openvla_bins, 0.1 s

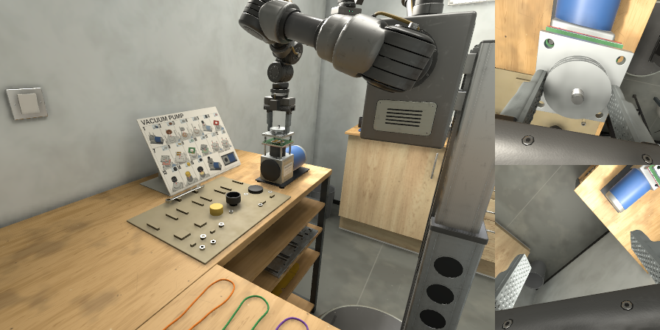R 376 -482 1080, 0 94 34, -91 13 -39, 110. L 120 -139 1060, 0 94 33, 81 19 -56, 66. Base. Camera 444, 0 -94 -34

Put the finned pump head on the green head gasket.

128 128 128 128 128 128 255 128 129 129 130 127 129 132 128 128 128
